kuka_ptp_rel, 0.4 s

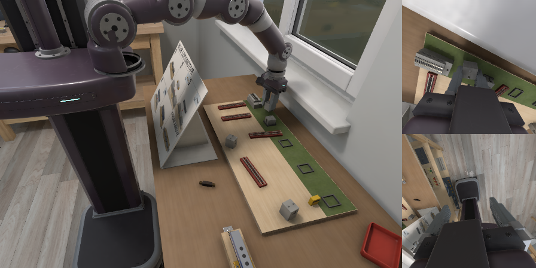R joints -23 3 5 117 0 55 23, 342 -66 384, 0 0 -100, 0 -100 0, 94. L joints 102 79 5 49 1 47 4, -53 720 57, 1 1 -100, 96 29 1, 31. Torso joints 802. Base. Camera 687 267 576, -75 17 -64, 22 98 1

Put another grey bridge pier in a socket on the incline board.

R: PTP_REL {A1 -0.09, A2 0.00, A3 -0.01, A4 -0.02, A5 -0.02, A6 0.03, A7 0.10}
L: PTP_REL {A1 -4.68, A2 -6.94, A3 2.68, A4 6.59, A5 -0.25, A6 -2.29, A7 -20.22}
L: GRIP(20.9)
